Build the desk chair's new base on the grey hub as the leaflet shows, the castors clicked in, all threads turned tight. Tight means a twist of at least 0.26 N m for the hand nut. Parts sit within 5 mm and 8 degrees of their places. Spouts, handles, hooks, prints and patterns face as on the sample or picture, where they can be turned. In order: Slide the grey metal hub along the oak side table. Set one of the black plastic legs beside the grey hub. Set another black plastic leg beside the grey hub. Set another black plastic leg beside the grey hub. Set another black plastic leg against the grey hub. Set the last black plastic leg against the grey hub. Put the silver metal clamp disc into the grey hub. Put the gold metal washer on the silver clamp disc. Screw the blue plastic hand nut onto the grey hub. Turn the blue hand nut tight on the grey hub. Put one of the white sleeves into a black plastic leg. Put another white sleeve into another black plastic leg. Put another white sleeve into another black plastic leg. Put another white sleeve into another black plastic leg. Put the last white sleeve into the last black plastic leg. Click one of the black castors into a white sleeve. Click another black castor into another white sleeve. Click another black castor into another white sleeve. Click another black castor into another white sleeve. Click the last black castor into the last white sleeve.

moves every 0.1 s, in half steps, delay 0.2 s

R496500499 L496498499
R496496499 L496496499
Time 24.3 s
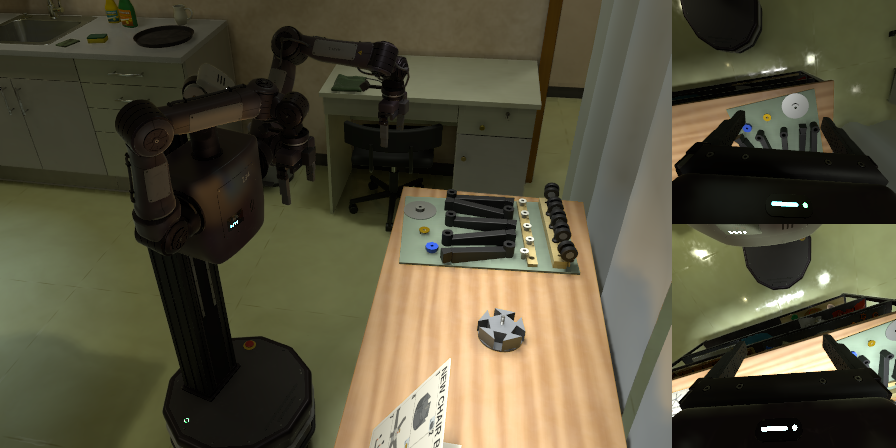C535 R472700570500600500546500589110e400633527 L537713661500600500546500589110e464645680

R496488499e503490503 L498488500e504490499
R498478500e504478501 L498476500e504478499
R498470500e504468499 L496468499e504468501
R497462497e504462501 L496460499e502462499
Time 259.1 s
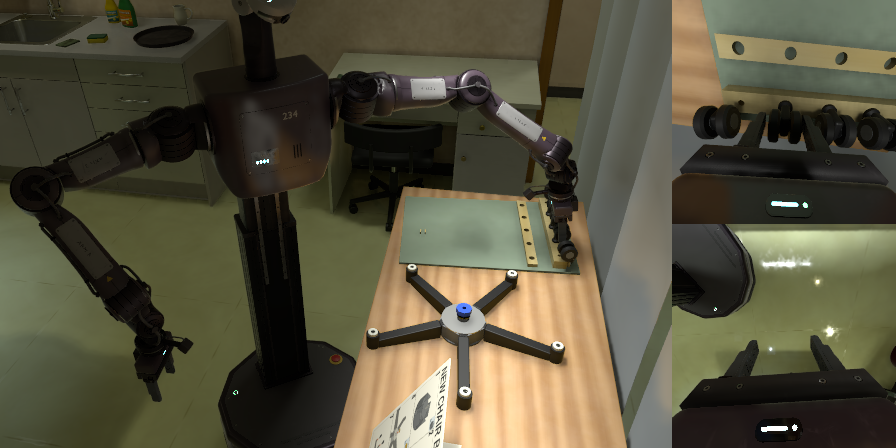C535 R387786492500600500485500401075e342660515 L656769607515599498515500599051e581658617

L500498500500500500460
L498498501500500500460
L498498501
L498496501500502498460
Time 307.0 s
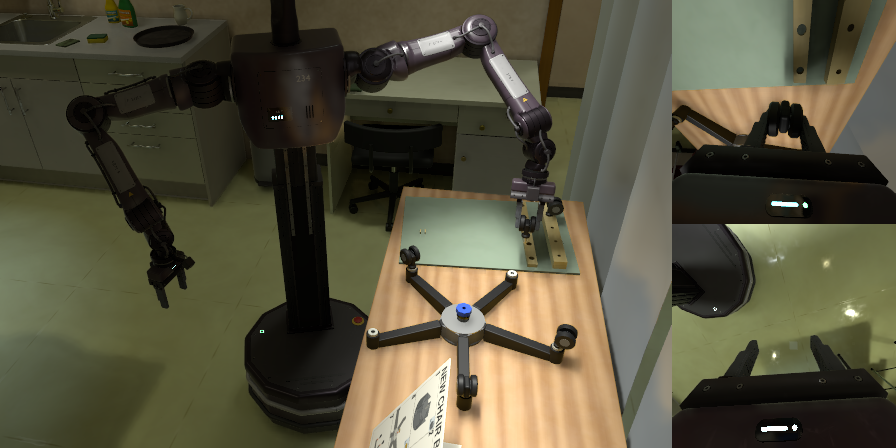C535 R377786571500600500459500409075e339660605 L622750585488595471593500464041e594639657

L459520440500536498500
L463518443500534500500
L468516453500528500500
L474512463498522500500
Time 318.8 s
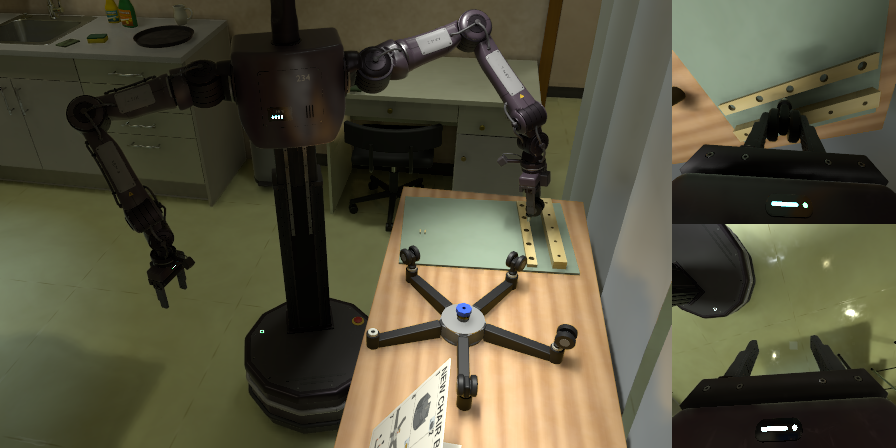C535 R377786571500600500459500409075e339660605 L635756620513599492560499580041e590635667

L427494445500536502500
L428492443498536500500
L428492443498536500500
L428492443500538500500
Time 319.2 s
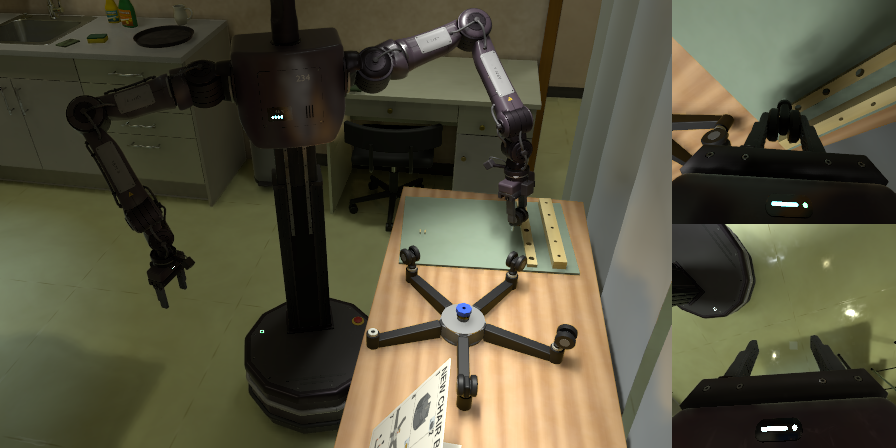C535 R377786571500600500459500409075e339660605 L619755607510599488579499561041e591635666

L428492443500538500500
L429494445500536500500
L429494445500536500500
L428494443500536500500
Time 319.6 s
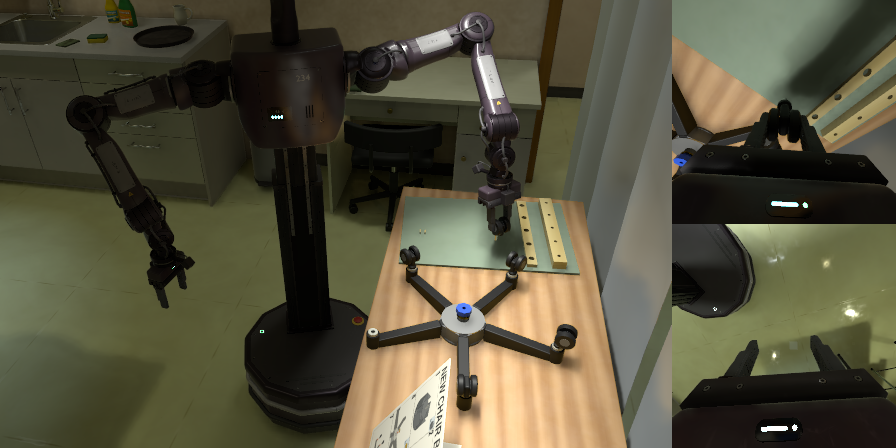C535 R377786571500600500459500409075e339660605 L604753594506599486593499536041e593638662

L428494443500536500500
L427494445500536500500
L429496445500536500500
L430496443500536500500
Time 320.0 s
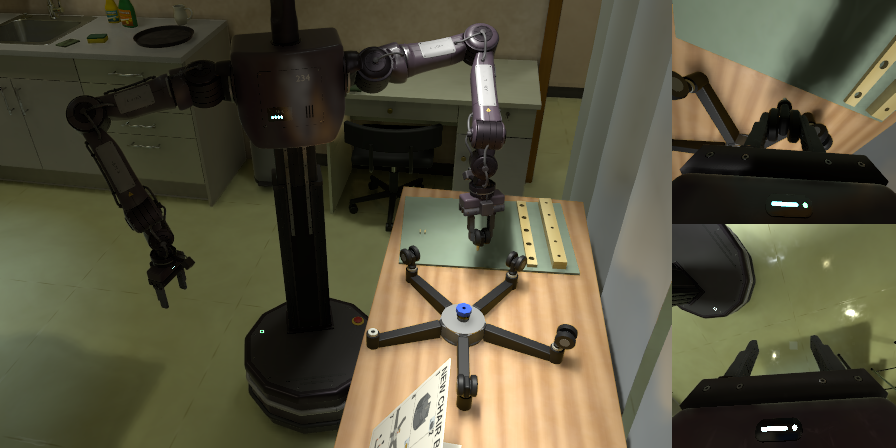C535 R377786571500600500459500409075e339660605 L588752581502599485600499509041e595645654

L428498443500536502500
L429498445500536500500
L429498445500536500500
L427498445498536500500e493542430
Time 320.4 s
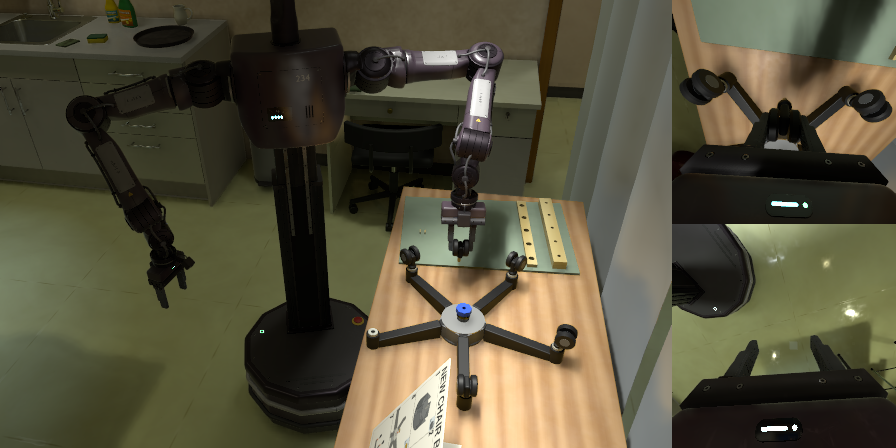C535 R377786571500600500459500409075e339660605 L572752569497599485598500481041e596656642

L429498445498538500500
L429498445500538500500
L429500445500536500500
L429498445500536500500
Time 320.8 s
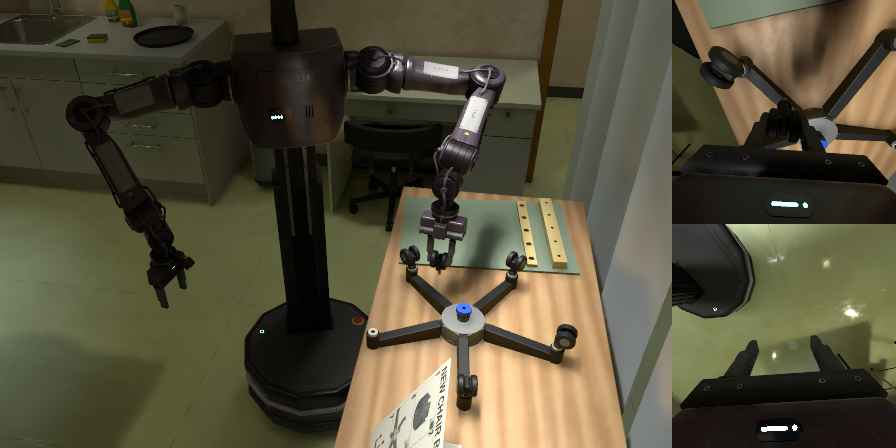C535 R377786571500600500459500409075e339660605 L556752556493599486589499454041e594665627

L429498447500536500500
L429498445498536500500
L429498445498536500500e458508420
L429498447500536500500e455492417
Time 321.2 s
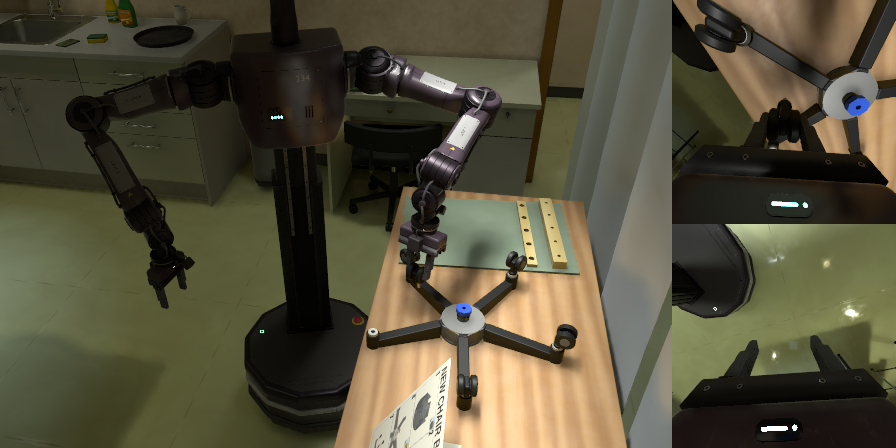C535 R377786571500600500459500409075e339660605 L540752544490599489573500431041e587672610

L429498445500536500500e450484418
L431504446498536500500e443490422
L433506446498536500500
L434510451500536500500
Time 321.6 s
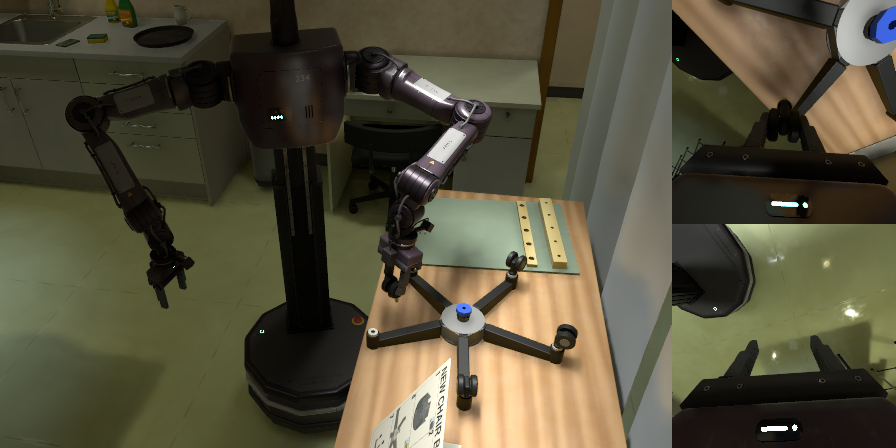C535 R377786571500600500459500409075e339660606 L524752532487599492551499414041e576669593

L438512452500534500500
L448512460498528501500
L462510470498520501500
L476508482498514500500
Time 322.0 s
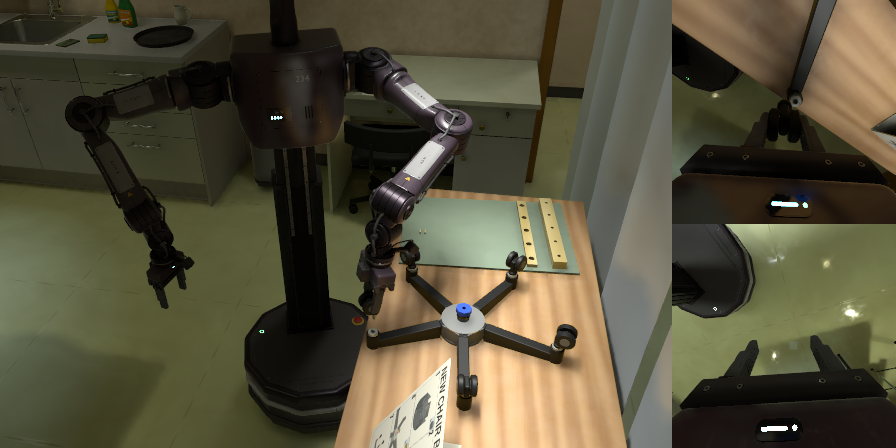C535 R377786571500600500459500409075e339660606 L510755520486599496526500403041e561670581

L486504490500508500500
L495500497500504500500
hold
hold
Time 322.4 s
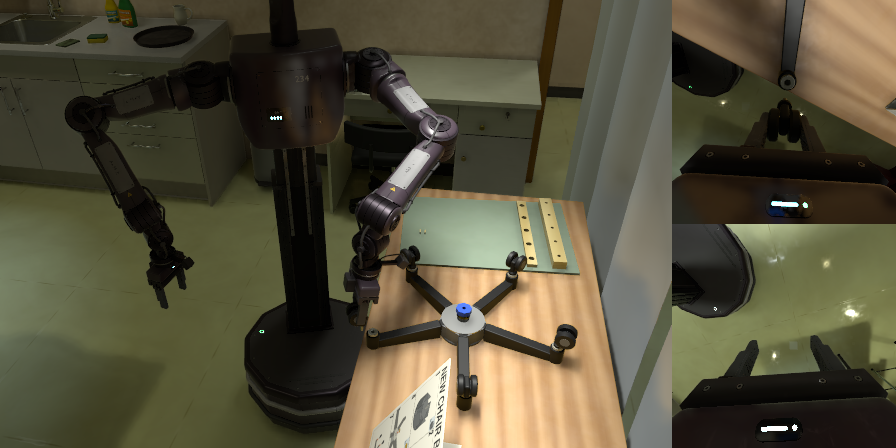C535 R377786571500600500459500409075e339660606 L505757516485599497517499401041e556670578

hold
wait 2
L505500505
hold
hold
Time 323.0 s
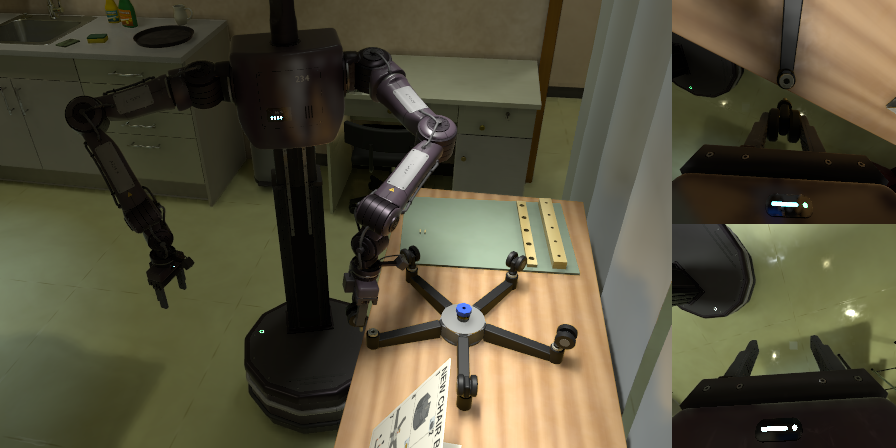C535 R376786571500600500459500409075e339660606 L505757516485599497517499401041e556670578

hold
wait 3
L514498503
L526498504
L530498505500500502500
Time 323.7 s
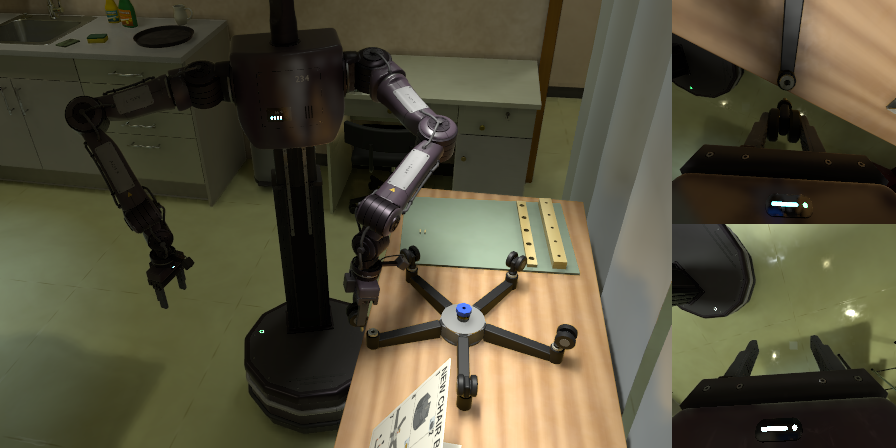C535 R376786571500600500459500409075e339660606 L505757516485599497517499401041e557670578

L529498507
L521502505
L512506503
L505510503
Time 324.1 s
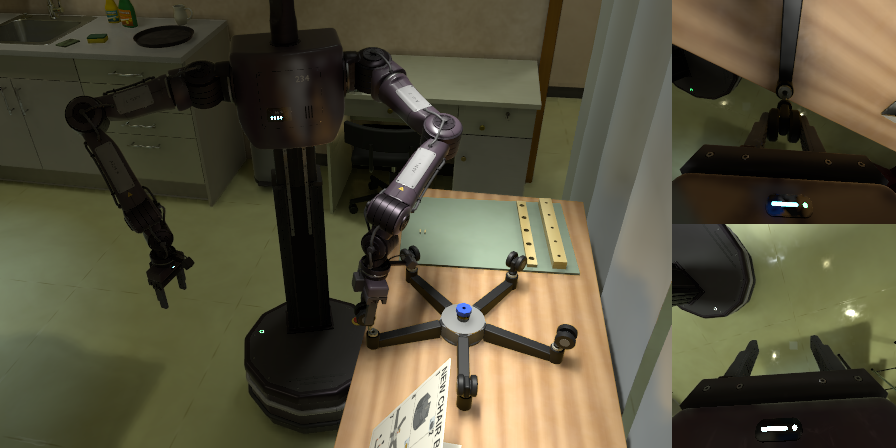C535 R377786571500600500459500409075e339660606 L511757517485599497517499401041e560670580

L501514502
L501518502500500500500
L501522504
L502522507
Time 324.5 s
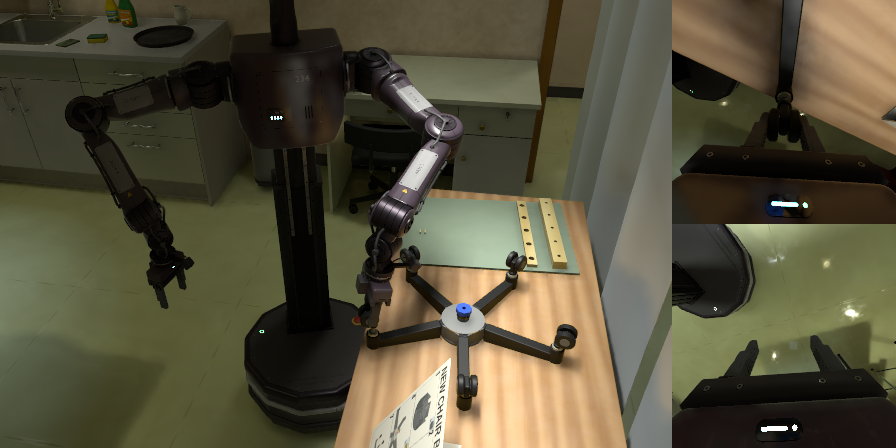C535 R376786571500600500459500409075e339660606 L512760517485599497517499401041e559672580

L501518504
L501512502
L501510502
L501514502
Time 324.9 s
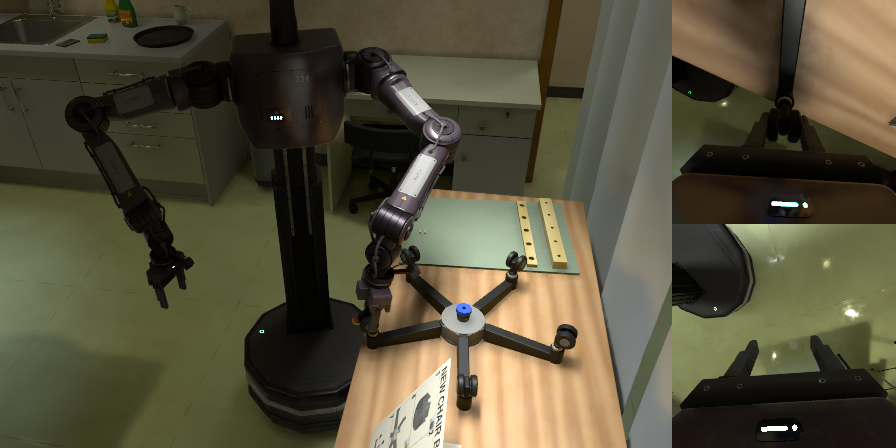C535 R377786571500600500459500409075e339660606 L512765517485599497517499401041e558673580

L501518502
L501522502
L501526502
hold
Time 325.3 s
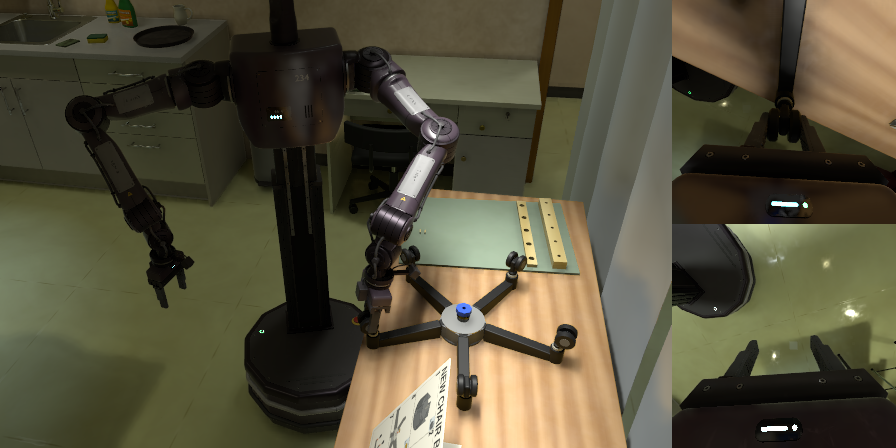C535 R376786572500600500459500409075e339660605 L512765517485599497517500401041e558674580

L503528503
hold
hold
L503514503
L501502502500500500511
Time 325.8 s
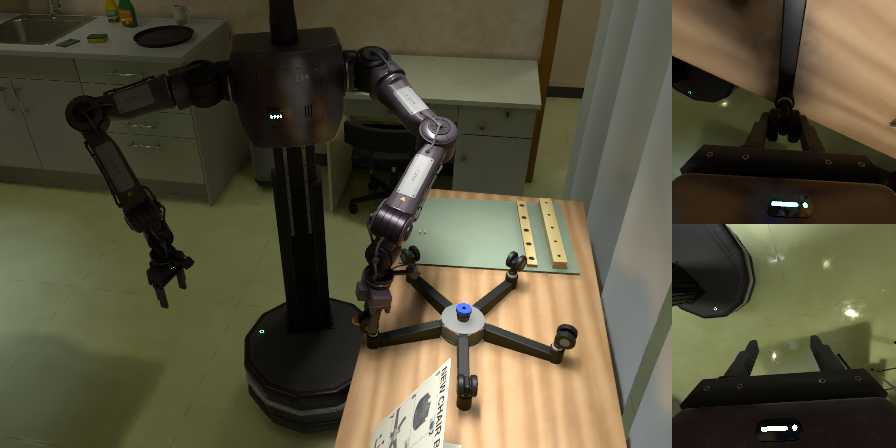C535 R376786572500600500459500409075e339661605 L512765517485599497517500401041e557674580

L501498502
hold
hold
hold
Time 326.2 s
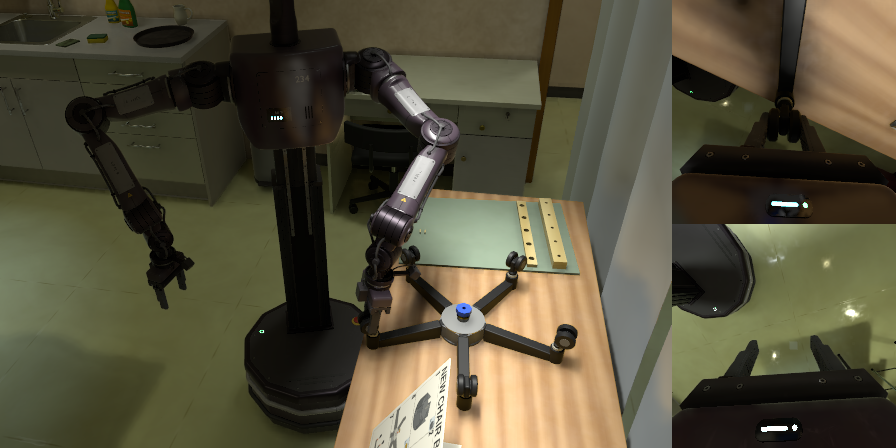C535 R377786571500600500459500409075e339660605 L512765517485599498517500401042e558674580

hold
hold
hold
L501486502
L501470504
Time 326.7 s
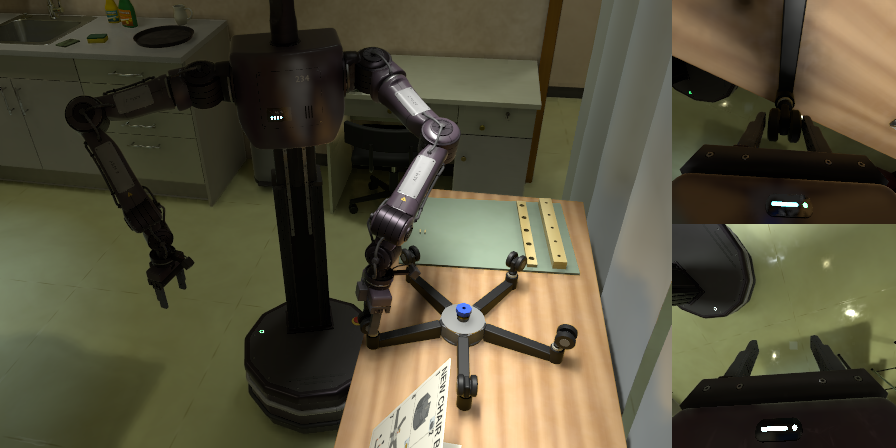C535 R376786571500600500459500409075e339660606 L512765517485599497517500401052e558674580

L501442504e512472501
L503422511e518460500
L503418528e529450507
L503428546e537442515
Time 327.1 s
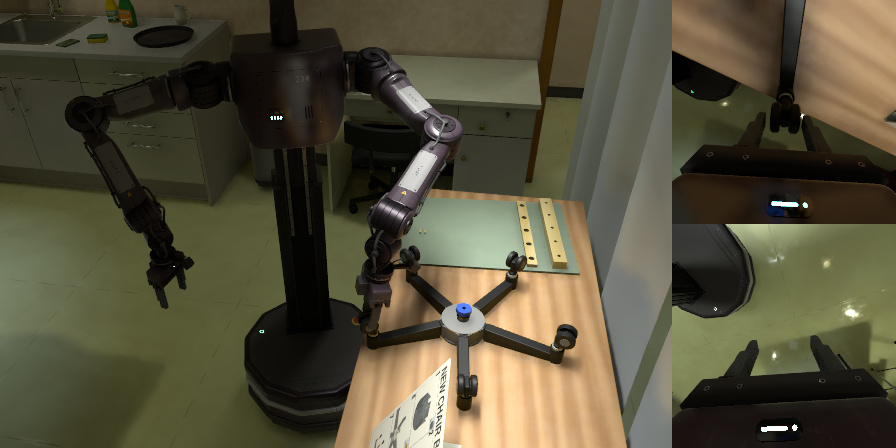C535 R377786571500600500459500409075e339660606 L512755518485599497517499401052e562668581

L504444550e536442519
L505458545e527458517
L502472532e514474510
L501484519e507482506
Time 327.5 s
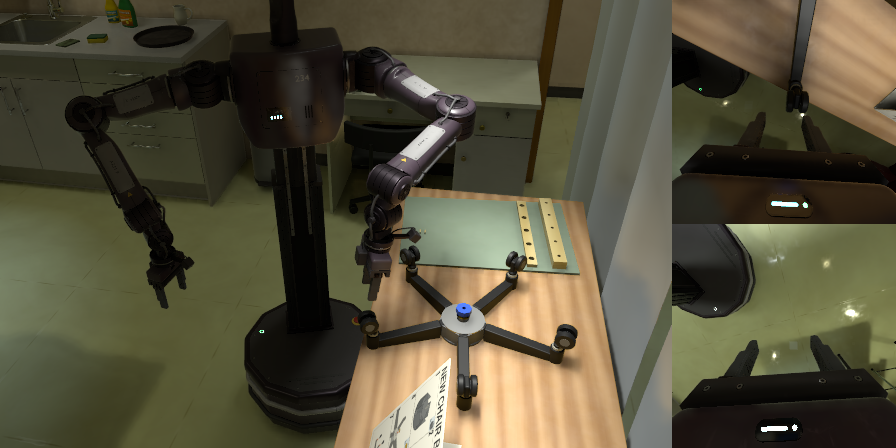C535 R377786572500600500459500409075e339660606 L513741526485599497517499401052e570657585

L501494511e503492505
L501496502500500502500e500496500
L501500502
hold
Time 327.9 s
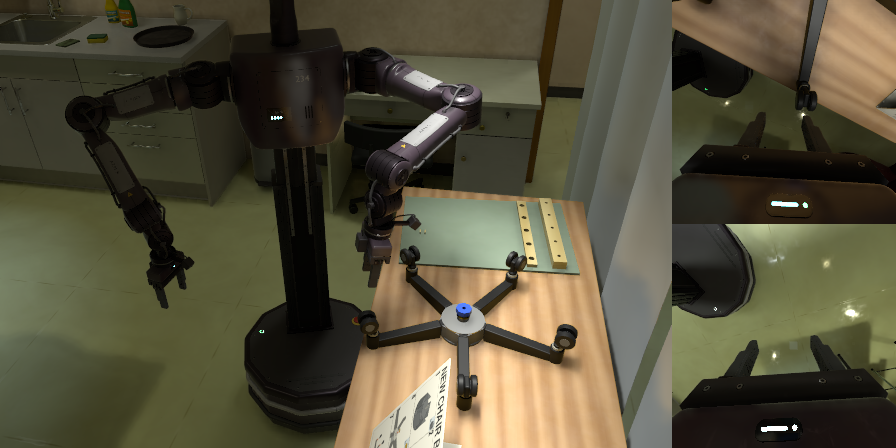C535 R377786571500600500459500409075e339660606 L513738530485599497517500401052e572654586

hold
hold
hold
hold
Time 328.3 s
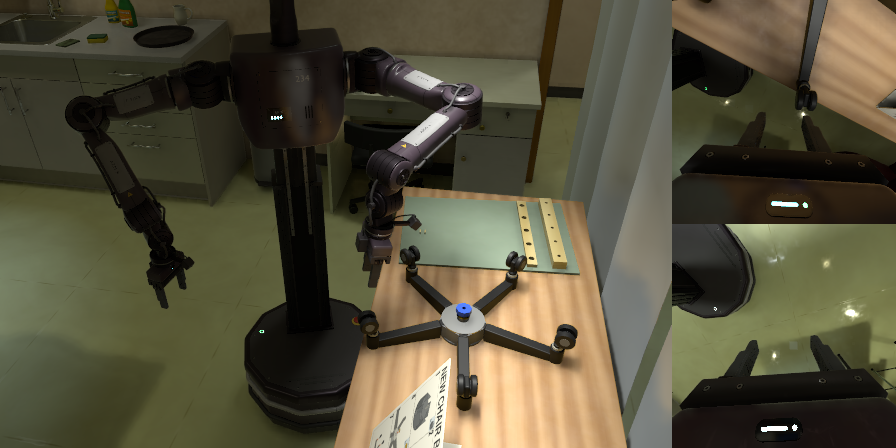C535 R377786571500600500459500409075e339660606 L513738530484599497517500401052e572654586

hold
hold
hold
hold
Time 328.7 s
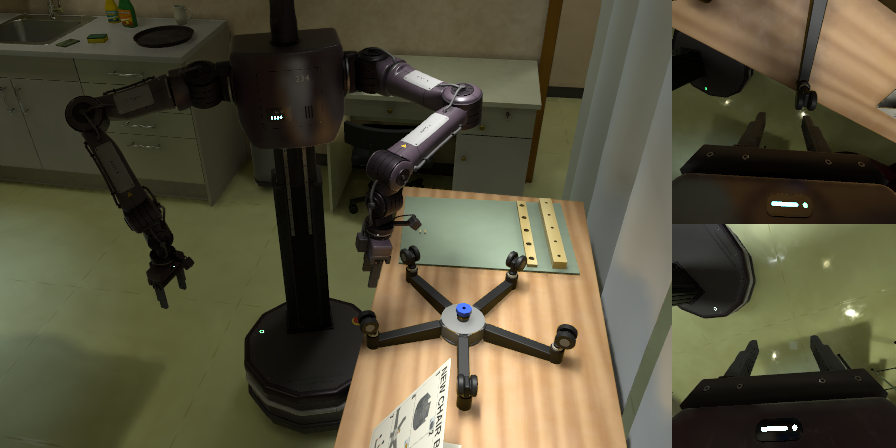C535 R377786571500600500459500409075e339660606 L513738530484599497517500401052e572654586

hold
hold
hold
hold
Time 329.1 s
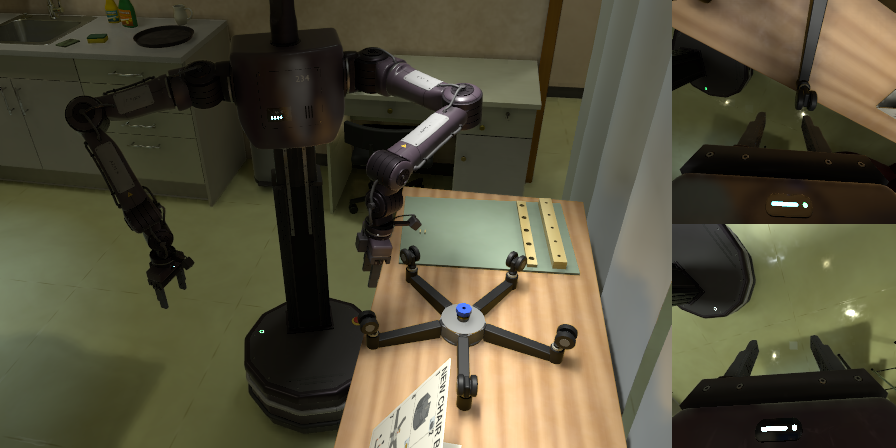C535 R377786571500600500459500409075e339660606 L513738530484599497517500401052e572654586

done
